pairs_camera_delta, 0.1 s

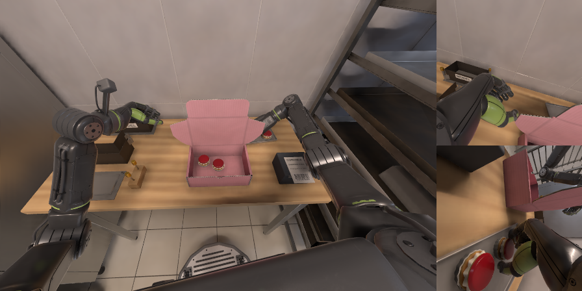R 176 -58 745, -37 27 89, -72 52 -46, 35, tips 15 12 124, 15 81 125, 6 43 74, -10 40 66, -21 39 59. L -216 -97 515, 67 13 73, 50 65 -57, 28, tips 15 -25 124, 21 -69 125, 4 -68 125, -12 -69 122, -28 -71 109. Base. Head -11 49. Camera 555, 0 -66 -75

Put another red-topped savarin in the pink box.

R: position x=+0 y=+3 z=+4 rotation rx=+0.1 ry=+0.0 rz=+0.0 grip=-5 thumb thumb_x=+0 thumb_y=+3 thumb_z=+0 index index_x=+0 index_y=-5 index_z=+0 middle middle_x=+0 middle_y=+0 middle_z=-1 ring ring_x=+0 ring_y=+0 ring_z=+0 little little_x=+0 little_y=+0 little_z=+0 | L: grip=+1 thumb thumb_x=+0 thumb_y=-1 thumb_z=+0 index index_x=+0 index_y=+0 index_z=+0 middle middle_x=+0 middle_y=+0 middle_z=+0 ring ring_x=+0 ring_y=-1 ring_z=+0 little little_x=+0 little_y=+0 little_z=+0 | base forward=+0 left=+0 turn_left=+0.0 | head pan=+0.1 tilt=-0.1
